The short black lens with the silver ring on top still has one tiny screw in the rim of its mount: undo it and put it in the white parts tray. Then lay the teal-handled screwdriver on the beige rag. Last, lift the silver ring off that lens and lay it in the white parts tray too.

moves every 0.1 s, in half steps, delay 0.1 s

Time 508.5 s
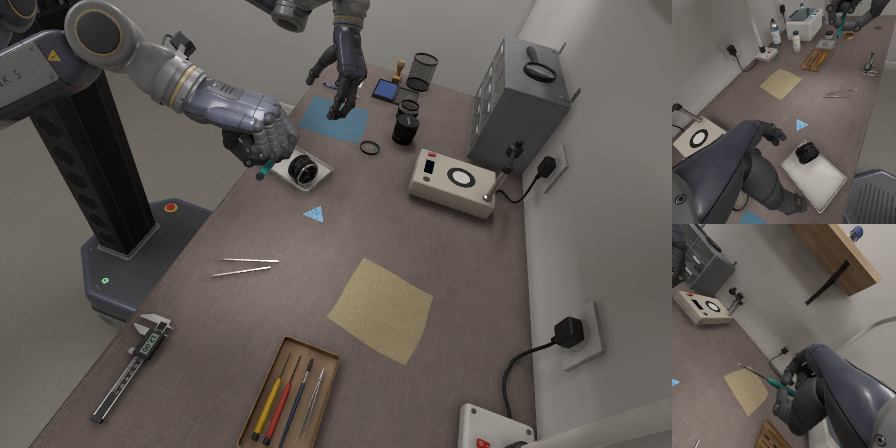C548 R494585348543589482590456499000t518535607i519554609m507545564r490543557l478542552e384580321 L512599424461592501452478585086t515504624i524403625m506403625r490460566l479461559e490586505

R484502450e460498503 L495512483499536498500
R486500460e471496503 L495512483499534498500
R491500478e484498502 L498510484499534498500
L498510484499536498500
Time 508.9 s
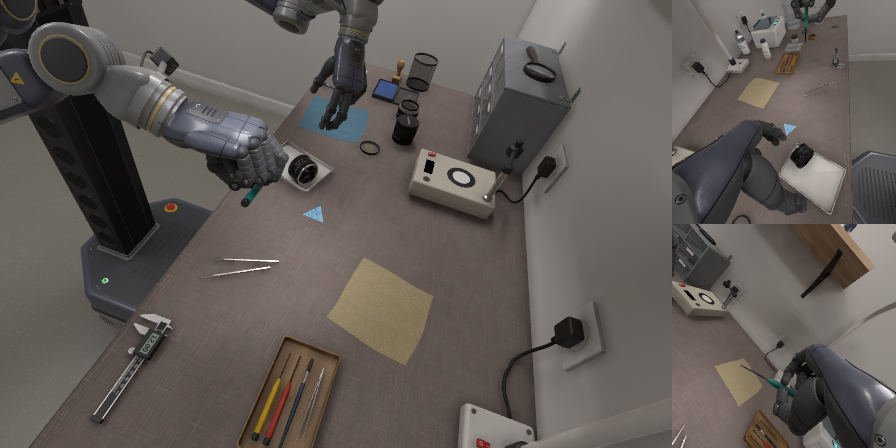C548 R491585338543589482590456499000t518535607i519554609m507545564r490543557l478542552e377580322 L512602420463592511477479595086t515504624i524403625m506403625r490460566l479461559e492584499

L496512484499536498500
L495512483499536498500
L495512483499534496500
L496512484499534498500
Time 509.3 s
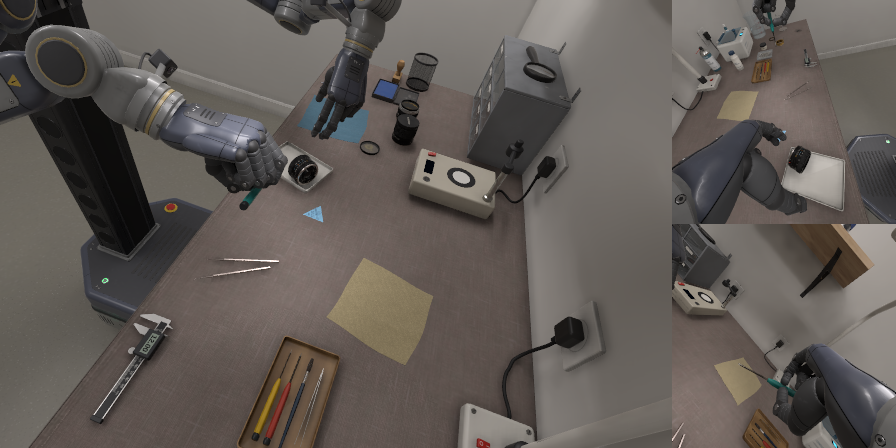C548 R492586338543589482590456499000t518535607i519554609m507545564r490543557l478542552e377580322 L512605416469593520503479598086t515504624i524403625m506403625r490460566l479461559e493582492

L496512484499536498500
L496510484499536498500
L496510484499534498500
L496512484499534498500e502476462
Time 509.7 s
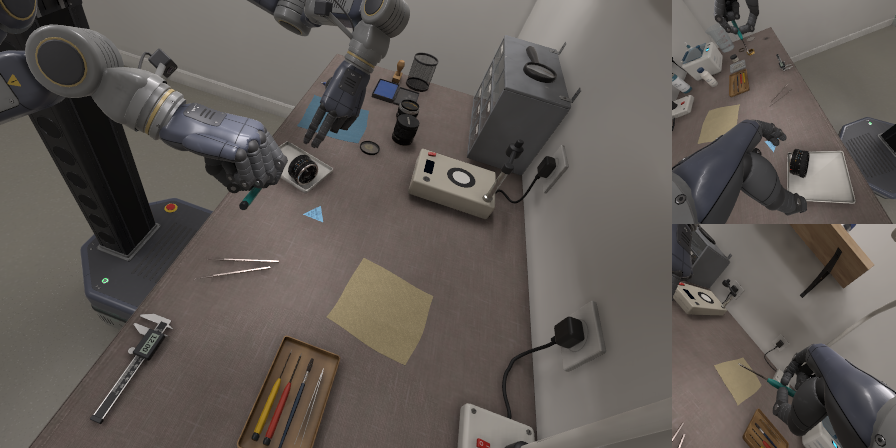C548 R492585339543589482590456499000t518535607i519554609m507545564r490543557l478542552e377580322 L511607413477593528529480593086t515504624i524403625m506403625r490460566l479461559e494578483

L494512485499536498500
L494512485499536498500
L496512484499536498500
L496512484499536498500
